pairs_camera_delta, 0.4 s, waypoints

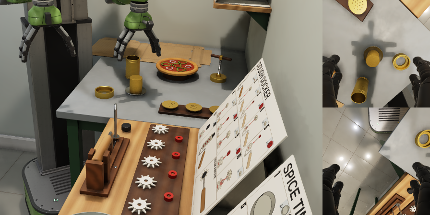R -349 -167 1132, -6 88 47, 88 -18 45, 126, tips 18 -74 147, 18 74 147, -18 74 147, -18 -74 147. L -83 -190 1292, -6 88 46, -88 18 -45, 126, tips 18 74 147, 18 -74 147, -18 -74 147, -18 74 147. Base. Camera 605, 6 -88 -46

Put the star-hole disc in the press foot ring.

R: position x=-1 y=+0 z=+0 | L: position x=+25 y=+6 z=-9 rotation rx=+0.3 ry=-3.6 rz=-1.9 grip=-18 thumb thumb_x=+0 thumb_y=-13 thumb_z=+0 index index_x=+0 index_y=+13 index_z=+0 middle middle_x=+0 middle_y=+13 middle_z=+0 ring ring_x=+0 ring_y=-13 ring_z=+0 | base forward=+0 left=+0 turn_left=+0.0
